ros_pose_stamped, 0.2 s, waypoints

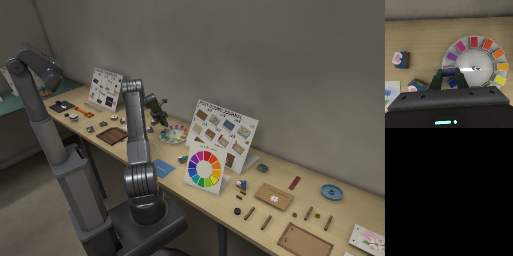R 500 595 66, 34 10 -94, 28 -96 0, 31. Base. Camera -181 -726 928, 48 70 -53, 80 -60 -7
pose: {position: {x: 0.5002, y: 0.5955, z: 0.0659}, orientation: {x: -0.974, y: -0.139, z: -0.178, w: 0.024}}
gripper: {position: 0.0307}
base: {forward: 0.0000, left: 0.0000, turn_left: 0.000}

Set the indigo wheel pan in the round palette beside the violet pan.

pose: {position: {x: 0.4998, y: 0.5954, z: 0.0537}, orientation: {x: -0.975, y: -0.133, z: -0.178, w: 0.025}}
gripper: {position: 0.0003}
base: {forward: -0.0001, left: 0.0001, turn_left: 0.000}
